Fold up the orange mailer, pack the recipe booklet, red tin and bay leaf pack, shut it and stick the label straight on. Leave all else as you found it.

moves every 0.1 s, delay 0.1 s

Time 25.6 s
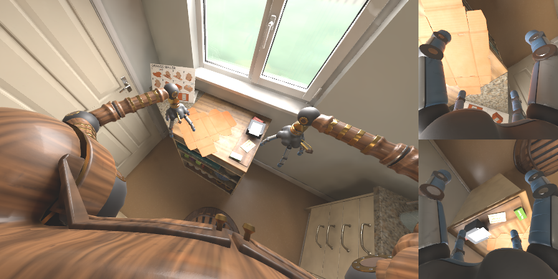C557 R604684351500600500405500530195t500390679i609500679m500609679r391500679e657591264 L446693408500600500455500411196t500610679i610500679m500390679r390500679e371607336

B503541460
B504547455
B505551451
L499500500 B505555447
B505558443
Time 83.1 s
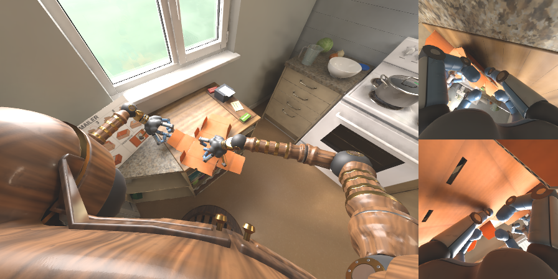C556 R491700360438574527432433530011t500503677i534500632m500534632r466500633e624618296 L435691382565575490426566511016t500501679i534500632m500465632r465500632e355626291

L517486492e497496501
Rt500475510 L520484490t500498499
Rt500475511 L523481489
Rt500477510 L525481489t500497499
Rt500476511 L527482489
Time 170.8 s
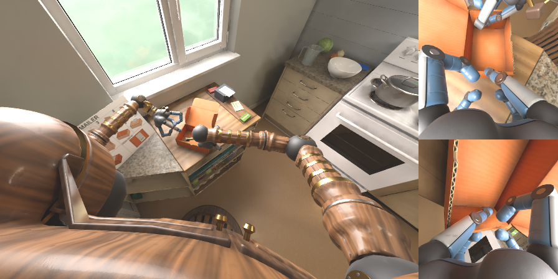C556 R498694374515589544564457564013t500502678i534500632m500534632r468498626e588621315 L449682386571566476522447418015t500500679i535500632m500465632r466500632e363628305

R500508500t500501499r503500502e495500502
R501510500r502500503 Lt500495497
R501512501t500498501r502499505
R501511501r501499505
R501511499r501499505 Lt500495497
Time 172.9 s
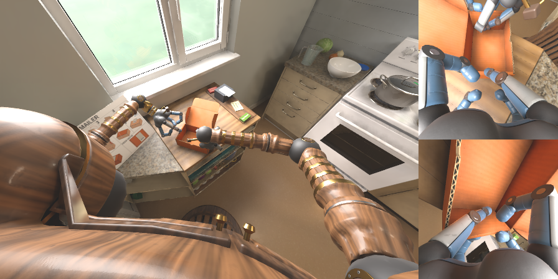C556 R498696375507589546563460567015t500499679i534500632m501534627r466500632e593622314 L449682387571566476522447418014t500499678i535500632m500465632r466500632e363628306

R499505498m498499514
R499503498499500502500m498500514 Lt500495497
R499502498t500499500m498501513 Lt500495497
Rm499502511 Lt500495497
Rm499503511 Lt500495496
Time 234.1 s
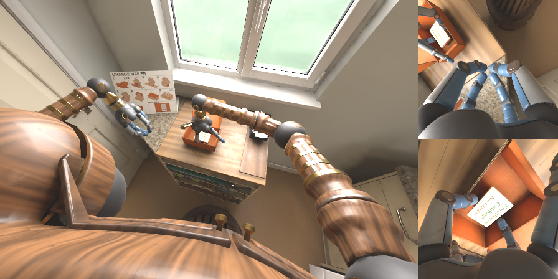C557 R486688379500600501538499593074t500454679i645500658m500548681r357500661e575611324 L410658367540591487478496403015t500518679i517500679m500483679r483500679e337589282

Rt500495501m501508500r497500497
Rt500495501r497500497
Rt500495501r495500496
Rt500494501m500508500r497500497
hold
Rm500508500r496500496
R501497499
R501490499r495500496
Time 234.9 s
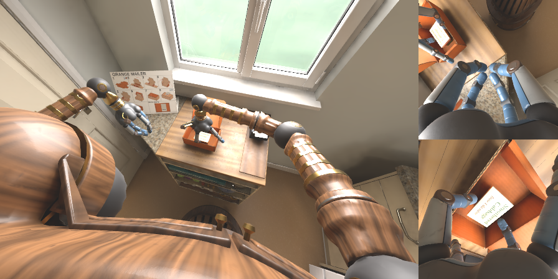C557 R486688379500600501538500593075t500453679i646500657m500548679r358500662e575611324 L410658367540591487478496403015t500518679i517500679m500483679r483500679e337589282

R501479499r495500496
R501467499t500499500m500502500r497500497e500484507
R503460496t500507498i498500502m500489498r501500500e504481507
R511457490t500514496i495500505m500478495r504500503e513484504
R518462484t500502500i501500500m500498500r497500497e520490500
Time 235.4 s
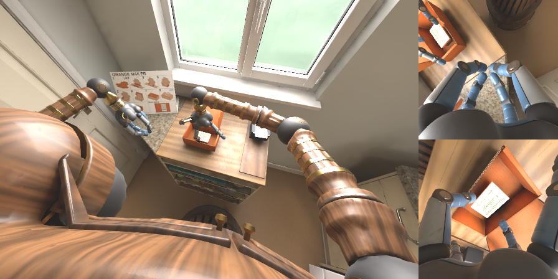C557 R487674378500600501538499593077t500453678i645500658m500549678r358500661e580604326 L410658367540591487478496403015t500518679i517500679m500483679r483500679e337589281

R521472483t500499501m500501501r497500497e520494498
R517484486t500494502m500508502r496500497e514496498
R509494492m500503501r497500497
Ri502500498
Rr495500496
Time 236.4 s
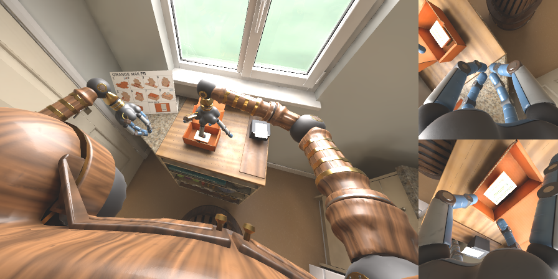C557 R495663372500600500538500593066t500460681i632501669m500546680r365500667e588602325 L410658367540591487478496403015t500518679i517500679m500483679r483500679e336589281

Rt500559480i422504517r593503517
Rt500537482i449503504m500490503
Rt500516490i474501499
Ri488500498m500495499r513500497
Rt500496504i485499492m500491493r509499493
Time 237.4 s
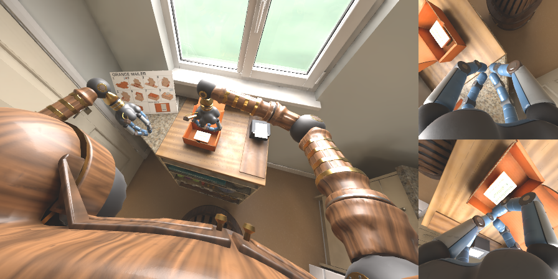C557 R495663372500600500538500593002t500506676i528501641m500528643r474500642e588602325 L410658367540591487478496403015t500518679i517500679m500483679r483500679e336589281

Rt500495502i505500496m500506497r494500497
Ri502500496m500503497r497500496
R501499498500500501500r498500496 L504498502500501500500
R503500498500502503500 L511497510501503500500
R507500499500504505500 L519496520501506501500
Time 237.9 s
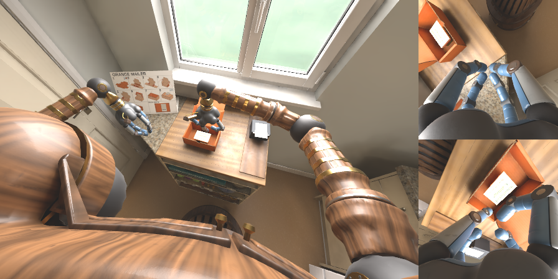C557 R495663372499600500538500592014t500500678i534500633m500534632r466500633e589603324 L411658368540591487477496403015t500518679i517500679m500483679r483500679e337589285

R510501499500506507500 L528494529501509502500
R512502499499507509500 L533493535502511502500e517493556
R513503499499508511500 L536492537503512501500e521492557
R513502497500509512500 L536492538503512501500e525493556
R512502497500509511500 L535492537503512501500e529494555
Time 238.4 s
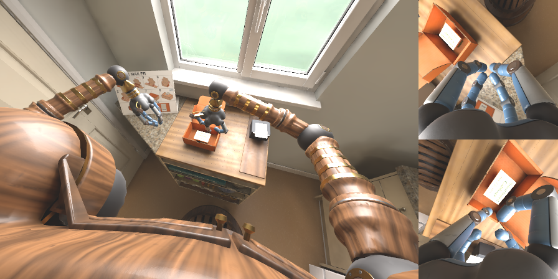C557 R499665372483599501549508587014t500500678i534500632m500534632r465500632e600612315 L427655385535592482458498409015t500518679i517500679m500483679r483500679e347586313

R512502497499509511500 L535492537503512502500e533492555
R512502498499509511500 L535492538503512502500e536493552
R513503498500508511500 L536492538503511501500e539493550
R513503497500508512500 L536493538503511501500e542491548
R513503497500509512500 L535492537503512502500
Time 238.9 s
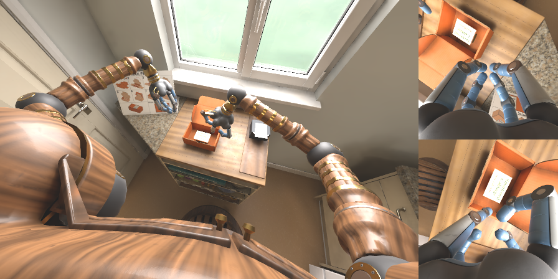C557 R505666371463593505560520578014t500500678i534500632m500534632r465500632e610624301 L445652407529593478439500421015t500518679i517500679m500483679r482500679e366581340

R513502498499509511500 L535491537503512502500
R512503498499509511500 L536492537503511501500
R512503497500509511500 L535493538503511501500e555489538
R512503497500508511500 L535493538503512502500
R513503498500508511500e505520471 L535492538504512502500
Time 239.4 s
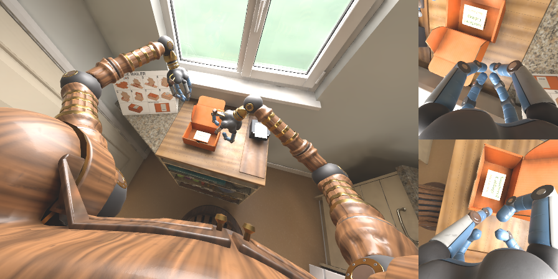C557 R511668371446583512567534566014t500500678i534500632m500534632r465500632e615638284 L464648428521594475422501437015t500518679i517500679m500483679r482500679e394576360

R513503497500509511500e503520470 L537493536503511502500
R512503497499509511500 L540495531503510502500
R510505498499508511500 L544499523503508501500
R506510499500508510500 L546505509503505501500
R501514499500506508500 L545508499e544502507
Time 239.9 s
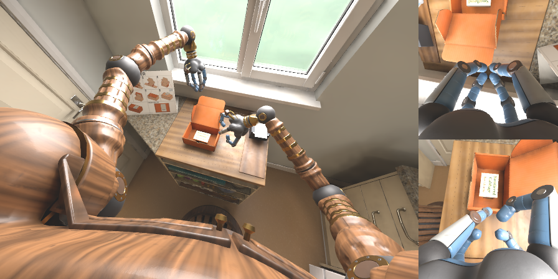C557 R516670371432571521568549555014t500500678i534500632m500534632r465500632e613650267 L486646445515595474412501452015t500518679i517500679m500483679r482500679e427573370

R495516500500503504500 L538508494502501501500
R493515501500501501500 L526505494
R494509500 L512504496
R498502500
L499499498
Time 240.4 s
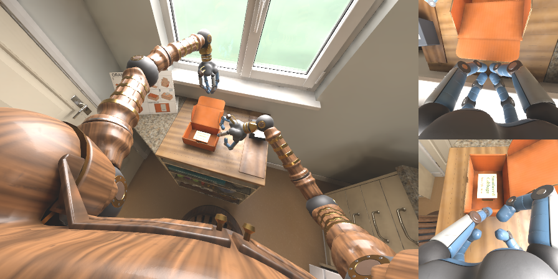C557 R513677372429567523567553552014t500500678i534500632m500534632r465500632e609654264 L501650443513596476411500454015t500518679i517500679m500483679r482500679e435574371

hold
hold
R500506498
R499513498 L500500499
R499516498e497504497 L500509502
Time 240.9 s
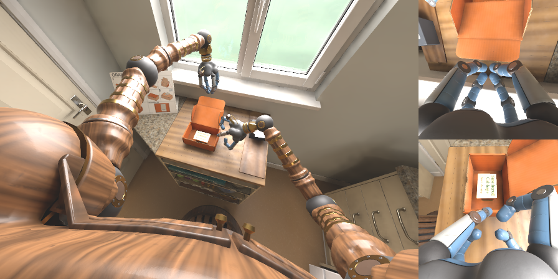C557 R513679372430567523567552552014t500500678i534500632m500534632r465500632e608655263 L500650443513596476411501454015t500518679i517500679m500483679r482500679e435574371

R499514498500501500500e498503498 L500518503
R499509498e499501499 L499520497500499499500
L497514489
L493494480499500498500
L492473472497499497500e465493497
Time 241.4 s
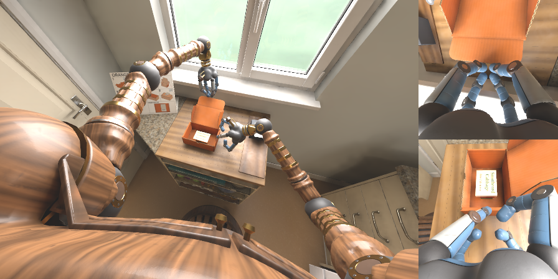C557 R513682372429566525567553552017t500498680i534500632m500534632r465500632e608655262 L499657442515596476412502453011t500514677i517500679m500483679r482500679e430579371

Rt500503499 L491466464495498495500t500506503e461493496
Rt500503498 L492468459492498493500t500508504i502501501e462498493
Rt500503498 L492475456490498492500t500510505i503502501
Rt500503498 L492481453489498491500t500512506i504502502
L491487450490497490500t500513507e459518483
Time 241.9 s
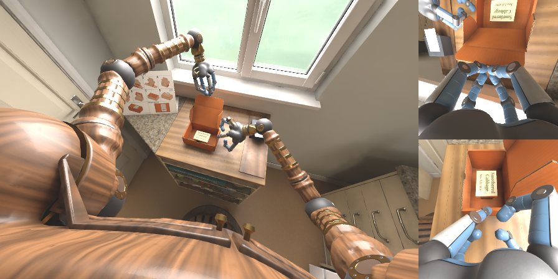C557 R514681372429566525567553552016t500499679i534500632m500534632r465500632e608655263 L495640423525591467414506450013t500515677i517500678m500483679r482500679e407578366

L490488451492497490500i501500500e457518479
Rt500504498 L489493450493497489500t500502501i499499500e458525475
L490498449494497489500t500499500e459530471
L490501451495497490500t500498499e462529469
L490502454496498490500t500497499
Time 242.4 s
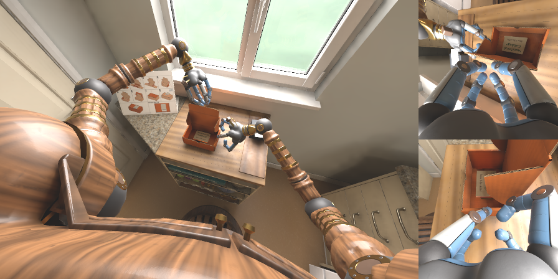C557 R514681372429566525567553552015t500500679i534500632m500534632r465500632e608655263 L491637396544580459419515443020t500522681i518500679m500483679r482500679e382590351

L491502459496498492500t500497498
L491502463497498494500
Rt500504498 L491502465498499494500t500498499e480518474
L492502468499499494500t500499499
L495503477503500495500
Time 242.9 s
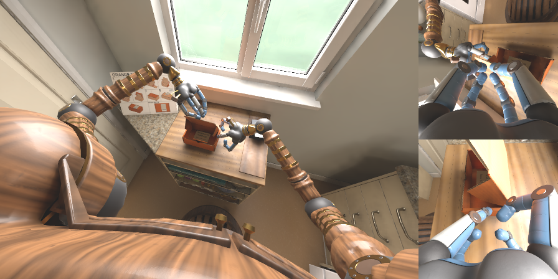C557 R514681373429566525567553552015t500500679i534500632m500534632r465500632e608655263 L486638376555572459424524440016t500518679i518500679m500483679r482500679e368603335

L497504487508500496500
L499504493509500497500
L499503494508500497500
L500502496505500498500t500500501
hold
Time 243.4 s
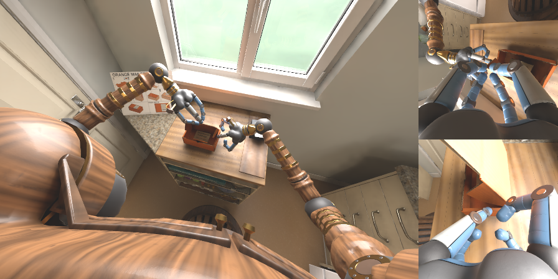C556 R514681373429566525567553552015t500500679i534500632m500534632r465500632e608655263 L484641370561573469426537443015t500518678i518500679m500483679r482500679e363609326

hold
Rt500503498
hold
hold
L501500499504500499500
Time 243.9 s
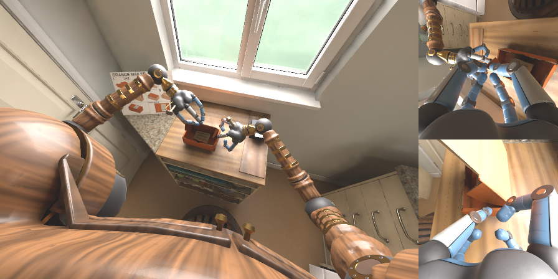C556 R514681373429566525567553552015t500500679i534500632m500534632r465500632e608655263 L484641370561573469426537444015t500518679i518500679m500483679r482500679e363609326

L501500499508500498500
L501500499512500497500e493505487
L500501499514500496500
L501501499514500495500
Rt500504497 L501501499514500495500r500501499
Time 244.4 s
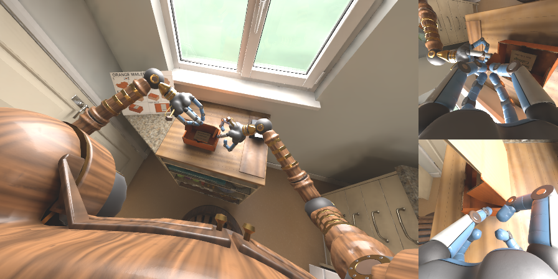C556 R514681373429566525567553552015t500500679i534500632m500534632r465500632e608655263 L485642371566574485429553453015t500518679i518500679m500483679r482500679e360613318

L501501500514500495500
L501501500514500496500
Rt500505497 L501501500514500496500r499500501e495515477
Rt500506497 L501501501515499495500
L504501508515499495500r500500501
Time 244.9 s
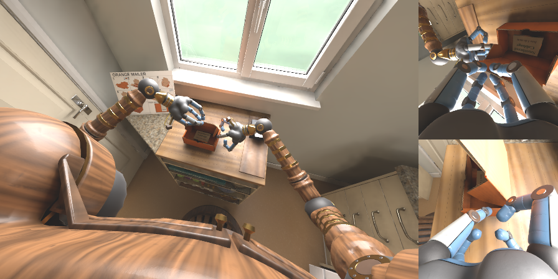C556 R514681373429566525567553552015t500500678i534500632m500534632r465500632e608655263 L485642373572569504435570470015t500518679i518500679m500483679r482500679e358622305

L506500514514500496500
Rt500505498 L505501513514500496500
Rt500504498 L503502508514500495500
L502501503514499495500e504518476
L502500503515499495500
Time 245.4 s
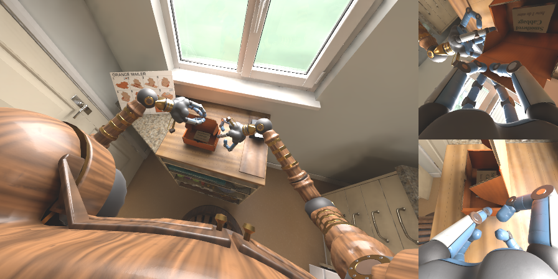C556 R514681373429566525567553552015t500500679i534500632m500534632r465500632e608655263 L487642379578559521442581490016t500518679i518500679m499482679r482500679e360631295

L502501503515500496500
L502502503514500496500
L502503503514499495500m503501499
L501504502514499495500t500501500
L501504501514500496500m505503498e500505478
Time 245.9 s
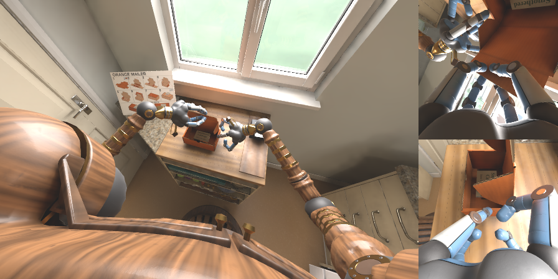C556 R514681373429566525567553552015t500500679i534500632m500534632r465500632e608655264 L488643381583543536450585513018t500517679i518500679m496479680r482500679e365641280

L501504501515500496500t500502500m506505498e491494484
L501505501515500496500m507506497e488490487
L501505501515500495500m508507497e487488491
L502506500515501495500t500502501m509508496e486485495
Rt500504497 L501507500515501496500t500502501m510509496e488486498
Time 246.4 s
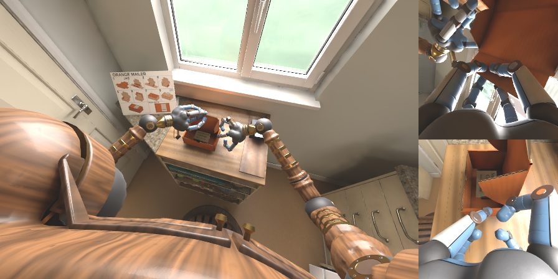C556 R514681373429566525567553552015t500500679i534500632m500534632r465500632e609655264 L489644382586525545457583536020t500517678i518500679m494478680r482500679e359636274

L501507500513500496500m510510496e493491498
L501507500512500496500t500502502m511510496e500501495
L501506500512500496500t500502502m512510496e504506495
Rt500505497 L501505501510500497500m512510495e503505497
L501504501507500498500m511509495e502502500
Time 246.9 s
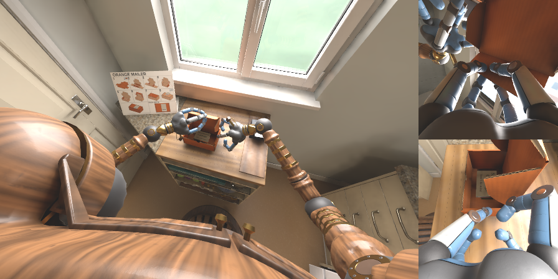C556 R514681373429566525567553552015t500500678i534500632m500534632r465500632e608655264 L489646383587508549463576553018t500519680i518500679m499481680r482500679e357635272

Rt500506497 Le501501501
Lm510509495
hold
Rt500505497 Lt500499500
L500499498498500502500m509508495
L500498496494500503500t500499499
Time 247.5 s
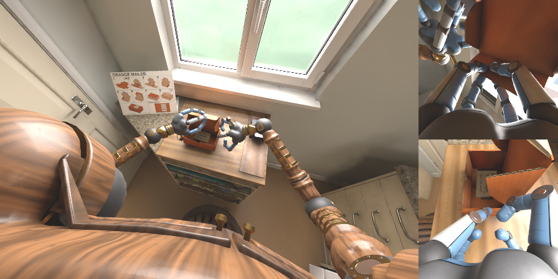C556 R514681373429566525567553552015t500500679i534500632m500534632r465500632e608655264 L489647383587506549464576554017t500519680i518500679m501482679r482500679e355632274

L499498495491500503500m508508495
L499497495490500503500t500498498
L499496494490501504500m506507496
L499496494490501504500
L499496494489500504500t500497499m504506496e491432545
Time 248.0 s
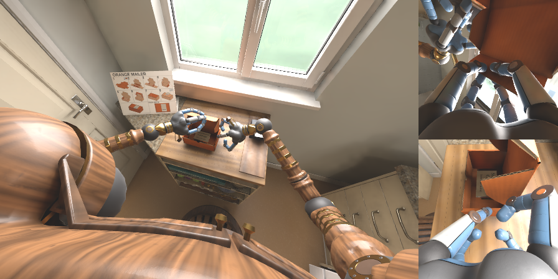C556 R514681373429566525567553552015t500500679i534500632m500534632r465500632e609655264 L488646380586521546459582540016t500519679i518500679m503484678r482500679e343601295

L499496494489500505500
L498496494487501505500m503505497
L498496492484501505500t500496499m502505498
L498495491484500506500m501504498
L498495492484500506500
